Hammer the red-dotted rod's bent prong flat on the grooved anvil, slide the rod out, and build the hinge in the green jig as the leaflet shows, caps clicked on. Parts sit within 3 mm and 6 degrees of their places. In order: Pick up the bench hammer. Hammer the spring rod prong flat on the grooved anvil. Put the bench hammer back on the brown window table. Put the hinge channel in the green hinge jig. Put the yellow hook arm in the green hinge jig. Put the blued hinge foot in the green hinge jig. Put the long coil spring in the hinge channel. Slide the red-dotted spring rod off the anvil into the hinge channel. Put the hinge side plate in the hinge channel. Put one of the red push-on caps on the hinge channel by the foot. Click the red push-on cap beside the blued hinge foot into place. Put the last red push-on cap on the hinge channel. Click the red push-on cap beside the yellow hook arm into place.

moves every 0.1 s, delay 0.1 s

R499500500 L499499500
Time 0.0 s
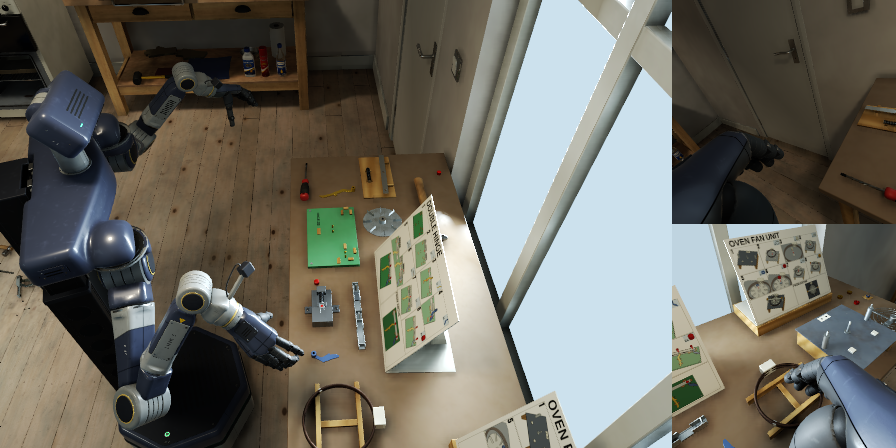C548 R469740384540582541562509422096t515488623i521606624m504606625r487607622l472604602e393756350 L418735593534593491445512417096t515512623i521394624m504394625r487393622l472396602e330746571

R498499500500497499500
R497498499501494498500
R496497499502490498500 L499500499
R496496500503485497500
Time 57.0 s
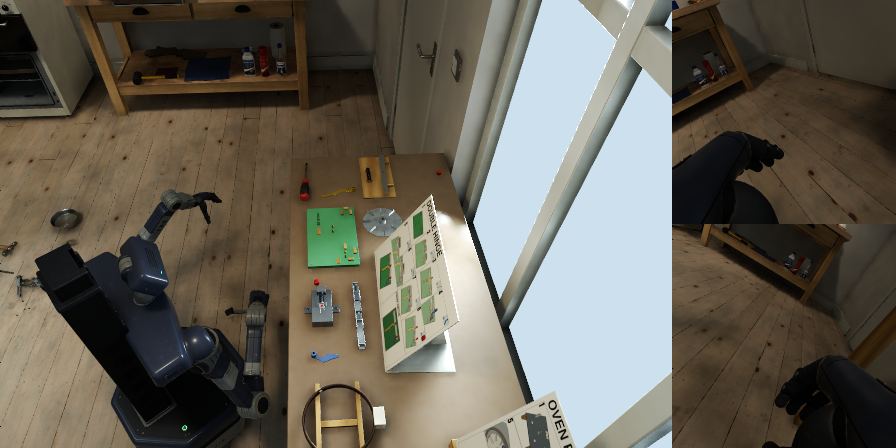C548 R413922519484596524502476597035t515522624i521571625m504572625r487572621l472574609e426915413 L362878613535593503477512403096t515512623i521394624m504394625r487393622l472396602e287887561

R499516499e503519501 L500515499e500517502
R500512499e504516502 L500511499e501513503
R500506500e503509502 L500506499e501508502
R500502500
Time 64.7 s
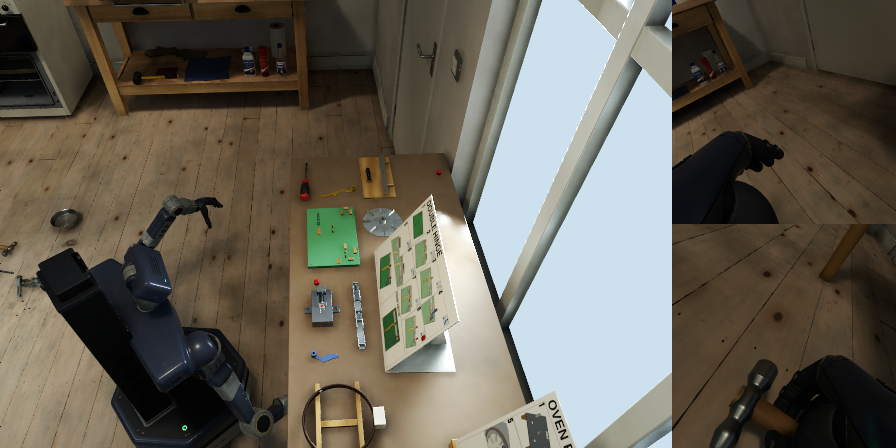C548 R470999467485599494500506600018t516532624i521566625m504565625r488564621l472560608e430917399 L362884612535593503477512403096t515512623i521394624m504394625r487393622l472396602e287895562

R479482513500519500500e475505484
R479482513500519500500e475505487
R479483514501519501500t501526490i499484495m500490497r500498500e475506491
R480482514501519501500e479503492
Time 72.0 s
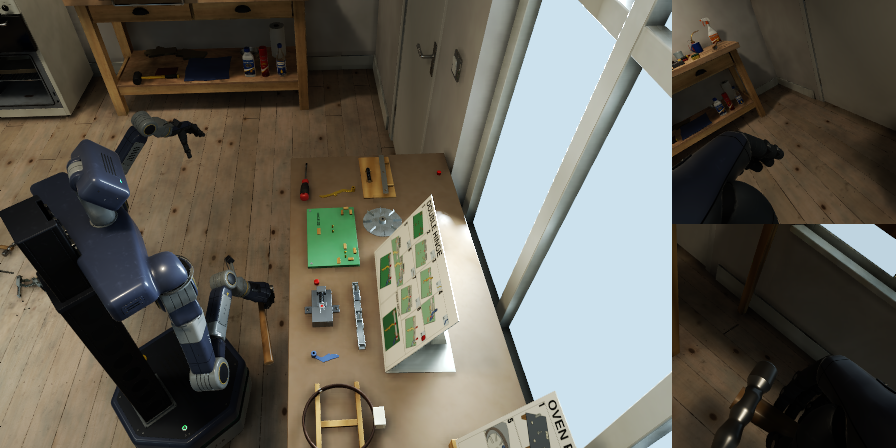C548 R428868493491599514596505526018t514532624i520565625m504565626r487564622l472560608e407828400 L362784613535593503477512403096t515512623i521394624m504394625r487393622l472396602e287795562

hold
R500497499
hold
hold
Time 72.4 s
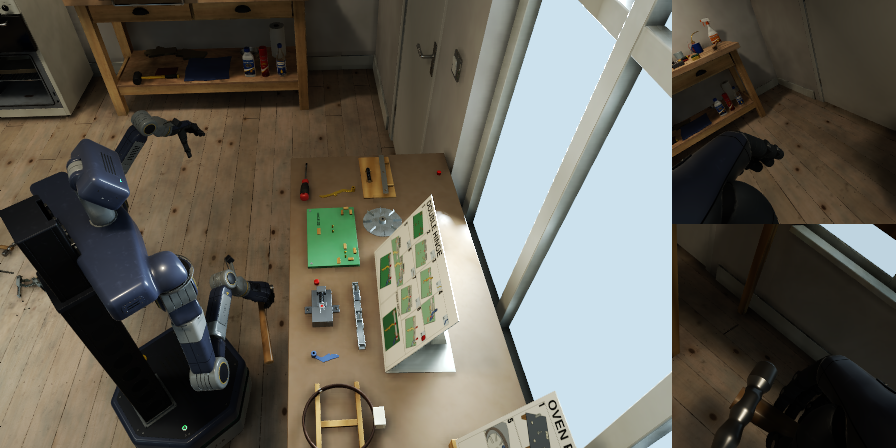C548 R428868493491599514596505526018t514532624i520565625m504565626r487564622l472560608e407828400 L362784613535593503477512403096t515512623i521394624m504394625r487393622l472396602e287795562

R500497499 L500498498
R500493499t501526490i500484495m501489495e499496501 L500494498e500495500
R500488499e499490501 L499489499e500490500
R500484499e500485501 L499485499e500485500
R500480499e500482501 L500481499e500482500
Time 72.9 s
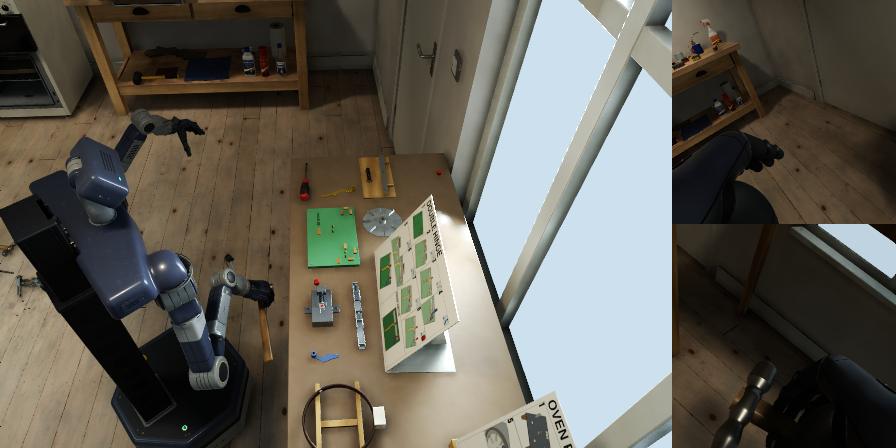C548 R428866493491599513596505526018t515532624i521565625m504564626r487564622l472560608e407826400 L362782613535593503477512403096t515512623i521394624m504394625r487393622l472396602e287793562

R500476499e500480501 L500476499e501478502
R499472500e499480502 L500473498e501476503
R499473500e499480502 L499474498e501476502
R500477499e499480501 L499477499e500479501
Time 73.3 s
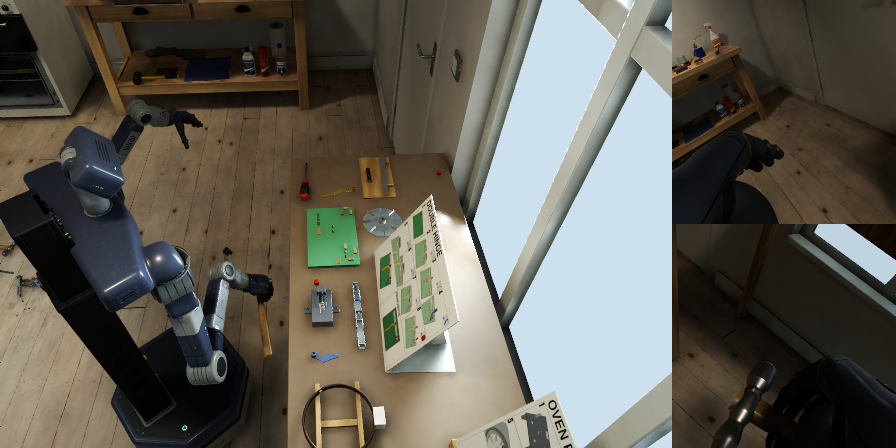C548 R428856493491599513596505526018t515531624i521565625m505564625r487564622l472560608e407817401 L362772613535593503477512403096t515512623i521394624m504394625r487393622l472396602e287783563

R500479499e500480500 L500479499e500480500
R500478499e500480500 L500479499e501480500
R500477499e500480501 L500478499e501479501
R500478499e499480500 L499479498e500480500
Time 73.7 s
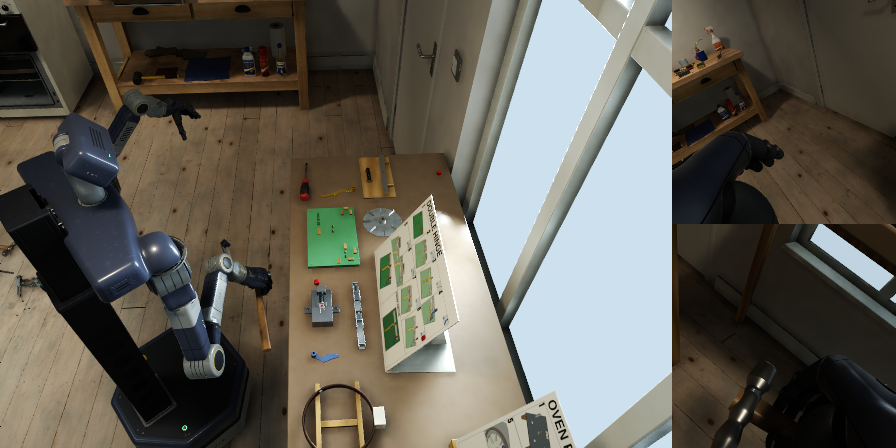C548 R428845493491599513596505526018t515531624i521565625m505564625r487564622l472560608e407806401 L362761613535593503477512403096t515512623i521394624m504394625r487393622l472396602e287772563

R500478499e499480500 L499479498e500479500
R500479499e500480500 L499479499e500480500
R500478499e500480500 L500479499e501480501
R500478499e500480500 L500480499e501480500
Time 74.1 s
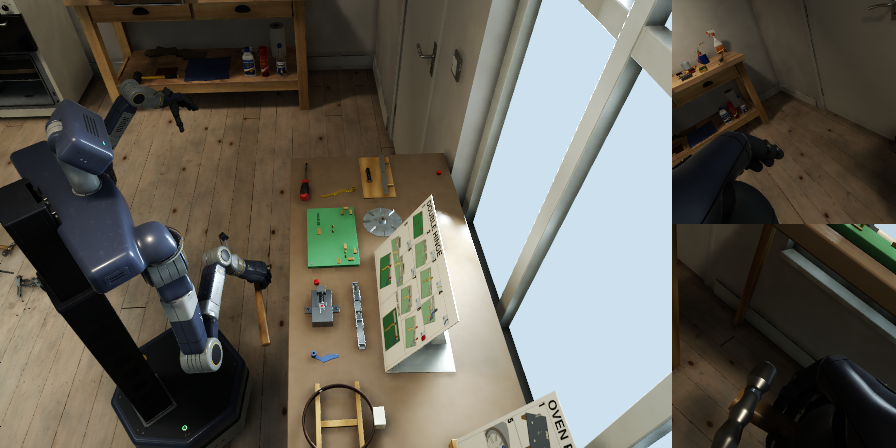C548 R428837493491599513596505526018t515531624i521565625m505564625r487564622l472560608e407797401 L362752613535593503477512403096t515512623i521394624m504394625r487393622l472396602e287763563

R499478499e500480500 L500479498e500480500
R499478499e499480500 L499478498e500479500
R500478499e499480500 L499478498e500479500
R500478499e500480500 L500479499e501480500
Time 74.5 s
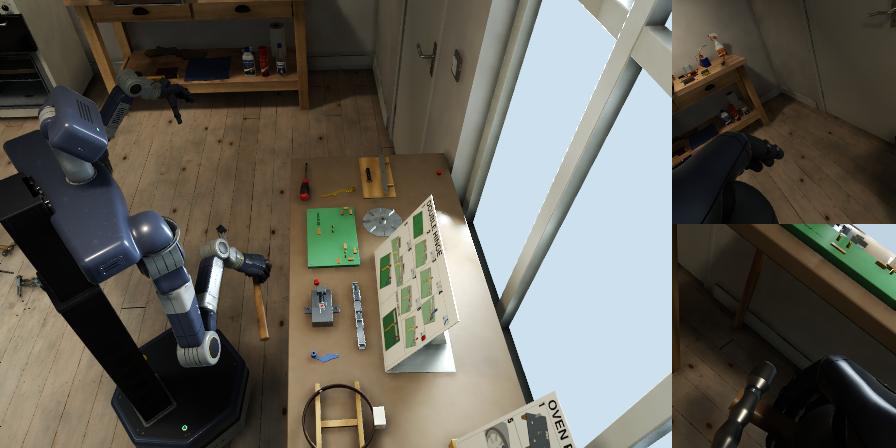C548 R428829493491599513596505526018t515531624i521565625m505564625r487564622l472560608e407790401 L362744613535593503477512403096t515512623i521394624m504394625r487393622l472396602e287756563

R500478499e500480500 L500479499e501480500
R500478499t502526490e500480500 L500479499e500480500
R500478499e499480500 L499479498e500480500
R499478498e499480500 L499479498e500480500
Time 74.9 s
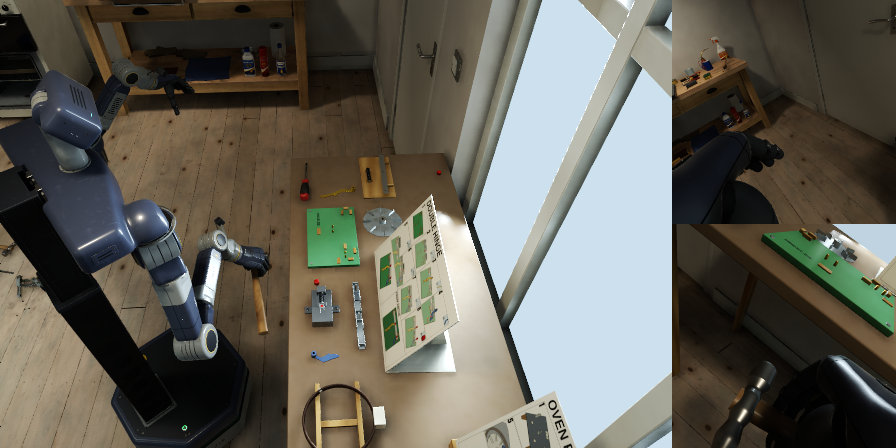C548 R428820493491599514596505526018t515531624i521565625m505564625r487564622l472560608e407781401 L362735613535593503477512403096t515512623i521394624m504394625r487393622l472396602e287747563

R499479498e500480500 L499479498e500480500
R500482499e500480500 L500482499e500482499
R500486499e500481500 L500487499e500486497
R500491499e500489500 L500492498e500492498
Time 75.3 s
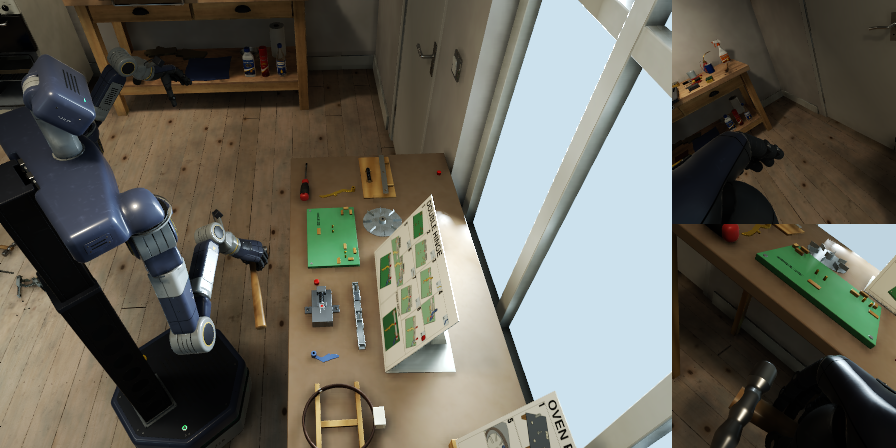C548 R428811493491599513596505526018t515531624i521565625m505564625r487564621l472560608e407772401 L362727613535593503477512403096t515512623i521394624m504394625r487393622l472396602e287738563

hold
hold
hold
hold
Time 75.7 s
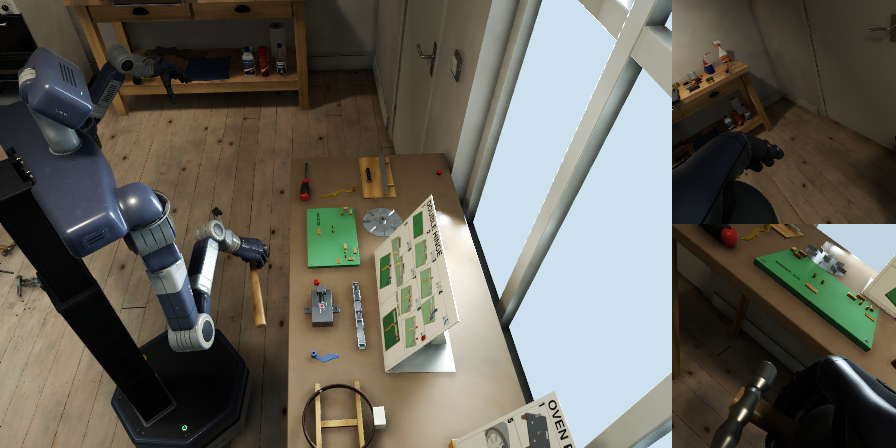C548 R428810493491599513596505526018t515531624i521565625m505564625r487564621l472560608e407769400 L362725613535593503477512403096t515512623i521394624m504394625r487393622l472396602e287736562

hold
Re508498500
Re519495500
Re526492501
Re529490502
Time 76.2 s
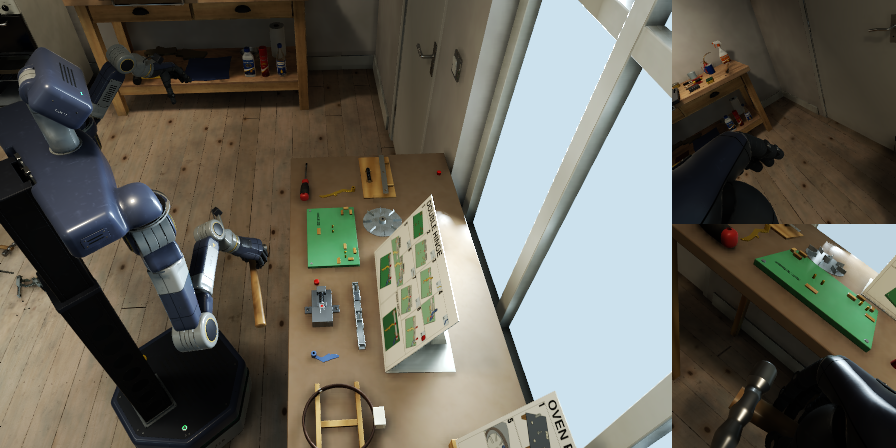C548 R428809493491599513596505526018t515531624i521565625m505564625r487564621l472560608e411768400 L362725613535593503477512403096t515512623i521394624m504394625r487393622l472396602e287736562

Re531489503
Re533487505 L499499499
Re534485507
Re534483510
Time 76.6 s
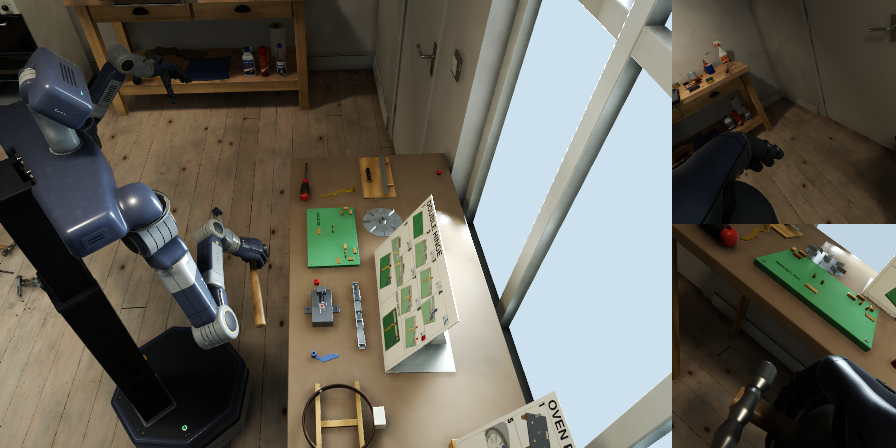C548 R428810493491599514596505526018t515531624i521565625m505564625r487564621l472560608e425763402 L362725613535593503477512403096t515512623i521394624m504394625r487393622l472396602e287736562

Re534481512
Re533479514
Re530479516
Re519486511
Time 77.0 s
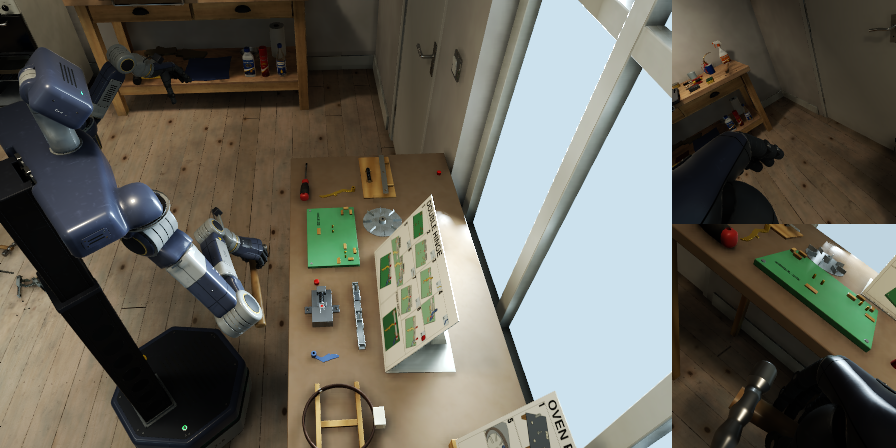C548 R428809493491599514596505526018t515531624i521565625m505564625r487564621l472560608e439755407 L362725613535593503477512403096t515512623i521394624m504394625r487393622l472396602e287736562

hold
hold
R502488499499501504500
R506477499498501508500
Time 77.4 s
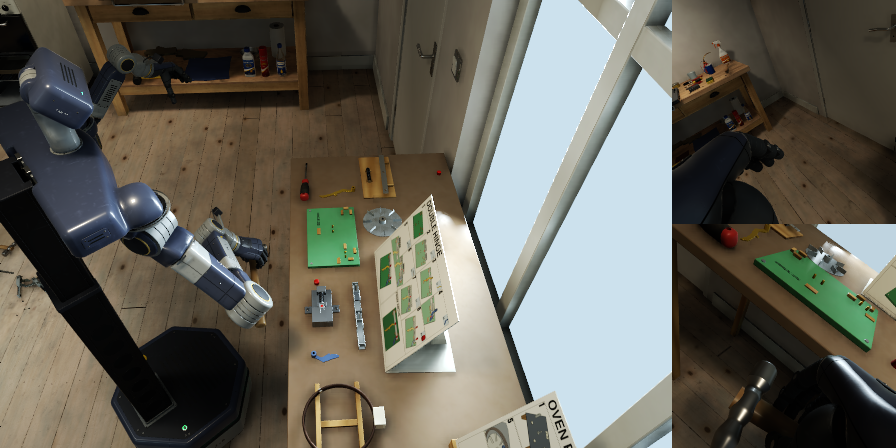C548 R428809493491599514596505526018t515531624i521565625m505564625r487564621l472560608e444751410 L362725613535593503477512403096t515512623i521394624m504394625r487393622l472396602e287736562

R509467499497501512500e507490495
R511460500496501515500e509489498
R512457500496501516500e510489502
R511458500497501517500e510490504
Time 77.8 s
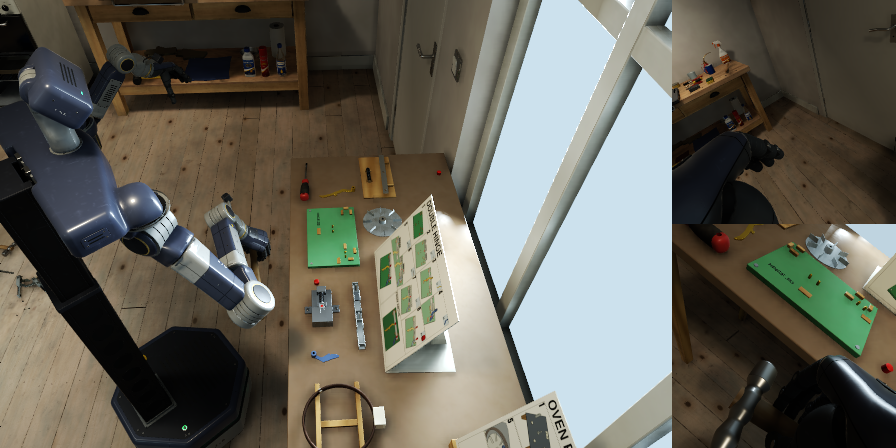C548 R431797493474596509594523523018t515531624i521565625m505564625r487564621l472560608e446748408 L362725613535593503477512403096t515512623i521394624m504394625r487393622l472396602e287736562

R511464500497502517500e509491505
R511471500497504517500e508492505
R512480500498506517500e505496503
R512487499499507517500e502499501
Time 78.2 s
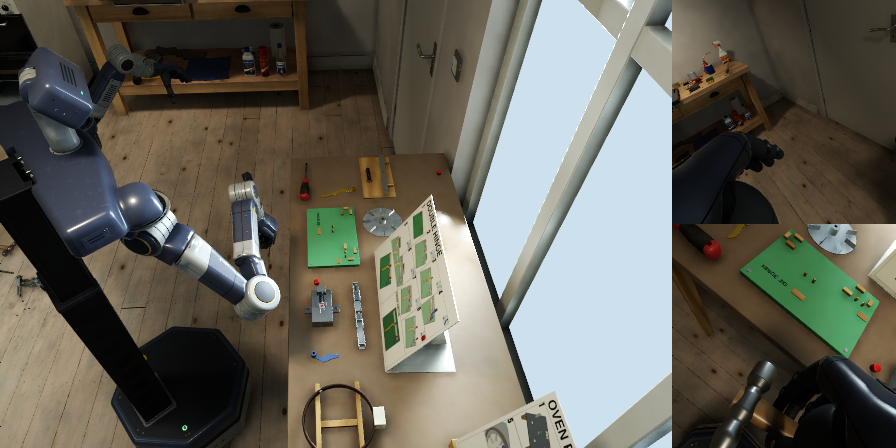C548 R435781493450587505586548518018t515532624i521565625m505564625r487564621l472560608e450744410 L362725613535593503477512403096t515512623i521394624m504394625r487393622l472396602e287736562

R511491499499508516500
R511493499499508516500
R511494499500508516500
R512494498500509515500
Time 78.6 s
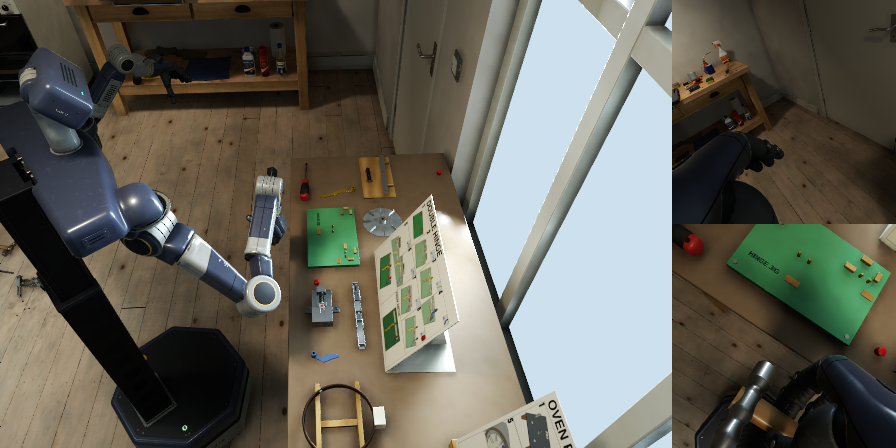C548 R440776494431571511572569508018t515532624i521565625m505564625r487564621l472560608e450744411 L362725613535593503477512403096t515512623i521394624m504394625r487393622l472396602e287736562

R513494498501510515500
R513493498502510514500
R513492498502511513500
R514492498502512513500
